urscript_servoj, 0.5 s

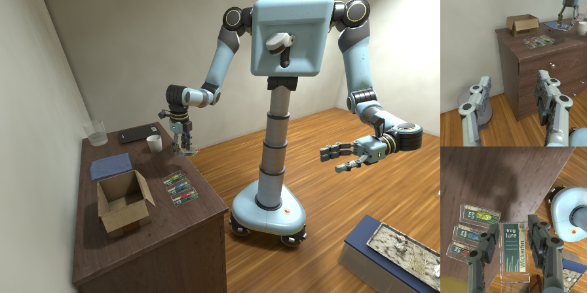R joints 21 17 89 11 -111 -77, 468 -374 99, -3 -10 -99, -96 27 0, 42. L joints 15 15 78 88 -72 96, 540 151 166, 37 -89 -26, -93 -37 -5, 64. Torso joints 563. Camera 1094 -26 514, -83 -24 -50, -26 96 -4
servoj([0.3679, 0.2950, 1.5520, 0.1890, -1.9386, -1.3401]) # right
rq_move(153) # right
servoj([0.2700, 0.2657, 1.3694, 1.5310, -1.2593, 1.6745]) # left
rq_move(98) # left
set_torso([0.563])

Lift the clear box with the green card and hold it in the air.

servoj([0.4708, 0.1986, 1.4515, 0.4130, -1.8704, -1.4567]) # right
rq_move(160) # right
servoj([0.4247, 0.1209, 1.0843, 1.7117, -1.3708, 1.2413]) # left
